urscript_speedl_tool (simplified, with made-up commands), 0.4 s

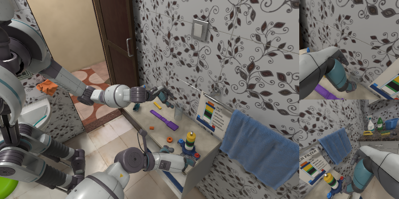R 107 647 385, 40 64 66, 86 -1 -51, 29, tips 24 24 134, 24 92 136, 8 54 93. L 115 701 786, 75 65 -10, -14 0 -99, 47, tips 21 -12 153, 21 -104 155, 9 -54 93. Base. Camera 1616, -2 66 75, 100 3 0

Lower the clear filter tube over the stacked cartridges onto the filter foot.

right: speedl(in_tool([0.000, 0.000, 0.000, 0.00, 0.00, 0.00]), a=5)
right: rq_move(194)
right: set_thumb([0.000, 0.000, 0.000])
right: set_index([0.000, 0.000, 0.000])
right: set_middle([0.000, 0.000, 0.000])
left: speedl(in_tool([-0.003, -0.001, 0.066, 0.00, 0.00, 0.00]), a=5)
left: rq_move(154)
left: set_thumb([0.000, 0.000, 0.000])
left: set_index([0.000, 0.000, 0.000])
left: set_middle([0.000, 0.000, 0.000])
set_base([0.000, 0.000, 0.000])
